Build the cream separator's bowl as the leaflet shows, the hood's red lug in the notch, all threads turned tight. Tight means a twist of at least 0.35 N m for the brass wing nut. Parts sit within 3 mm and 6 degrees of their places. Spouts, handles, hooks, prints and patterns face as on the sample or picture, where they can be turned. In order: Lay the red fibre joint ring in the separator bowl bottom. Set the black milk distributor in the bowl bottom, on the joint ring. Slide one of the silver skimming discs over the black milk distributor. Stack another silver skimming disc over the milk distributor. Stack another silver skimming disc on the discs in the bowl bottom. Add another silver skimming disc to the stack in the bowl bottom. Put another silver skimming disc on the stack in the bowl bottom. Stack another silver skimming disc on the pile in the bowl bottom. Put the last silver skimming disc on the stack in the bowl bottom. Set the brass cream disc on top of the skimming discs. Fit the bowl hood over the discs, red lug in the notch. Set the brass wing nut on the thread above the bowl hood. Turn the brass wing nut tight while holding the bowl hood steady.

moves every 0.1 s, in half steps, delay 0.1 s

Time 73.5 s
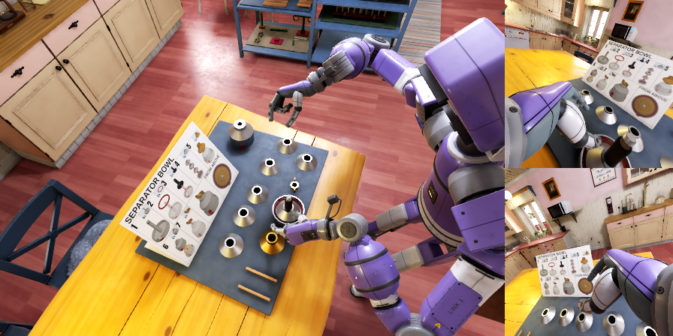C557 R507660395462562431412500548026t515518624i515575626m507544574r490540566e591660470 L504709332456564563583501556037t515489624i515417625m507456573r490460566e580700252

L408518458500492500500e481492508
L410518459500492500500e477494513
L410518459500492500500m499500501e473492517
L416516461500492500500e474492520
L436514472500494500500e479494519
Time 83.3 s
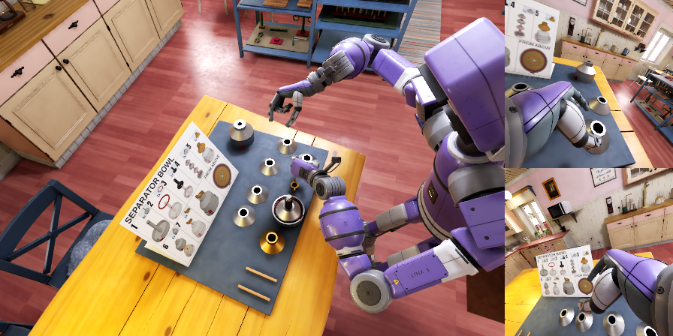C557 R507660395462562431412500548026t515518624i515575626m507544574r490540566e591660470 L531717396526564572594499467034t515487624i515420625m506456574r490460566e561700280

L509532525t500496500i500505500
L510530523t500496500i500505500e506514518
L506522518i500505500e503508515
L503512510t500496500i500505500
Lt500496500i500505500
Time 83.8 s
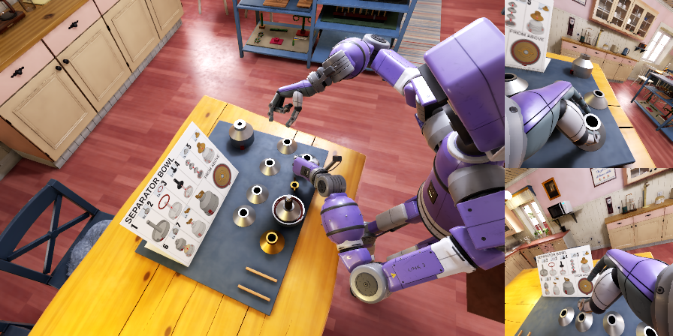C557 R507660395462562431412500548026t515518624i515575626m507544574r490540566e591660470 L533724401525564572595500468024t515481624i515428625m506456574r490460566e563704286

R500500500 Lt499500500i499500500
Lt500497499i500504499m500500499
Lt500493499i501507499m500500497r500500497
Li501507499
Lt500492499i501507499m500500497r500500497
L500500500i500507499m500500497r500500497
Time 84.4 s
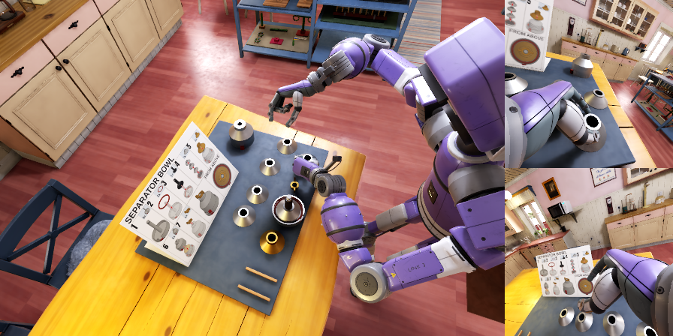C557 R507660395462562431412500548026t515518624i515575626m507544574r490540566e591660470 L533724402524564572595500468021t516480624i516430626m506456572r490460564e563705286

L500498500m500500497
L500496500m500500497r500499498
L498492499t500492499i500508498r500499498
L494480488i501508498
L488466473t501491499i501509498m500500499
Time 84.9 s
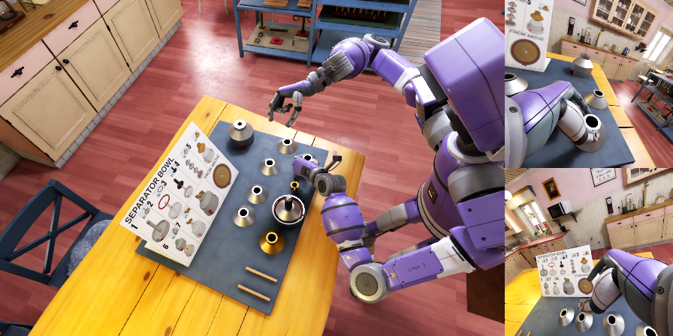C557 R507660395462562431412500548026t515518624i515575626m507544574r490540566e591660470 L533723401524565572595500468020t515479624i515431626m506456568r490459560e563704286

L482444458t501494499i501506499m500499499
L475424444
L471418436500502500500e478436441
L471422434
L467428425t500493499
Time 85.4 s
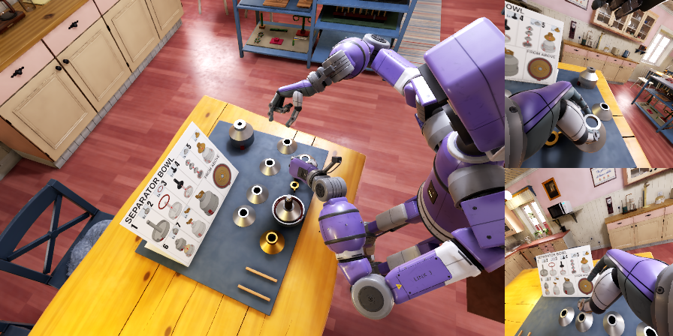C557 R507660395462562431412500548026t515518624i515575626m507544574r490540566e591660470 L528707389524565572595500468021t515479624i515431626m506455566r490459559e559694275

L466438417t500494499
L461450410
L461464408
L458478405
L459490406e532474446
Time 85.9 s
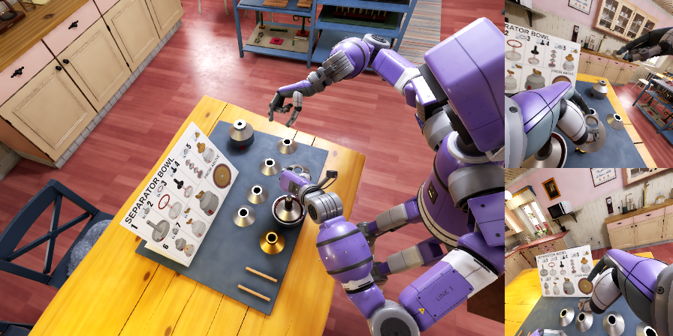C557 R507660395462562431412500548026t515518624i515575626m507544574r490540566e591660470 L518692366525565572595500467021t515479624i515431626m506455566r490459559e561680257

L469500427e527482460
L480502451
L490502477
hold
L500502500
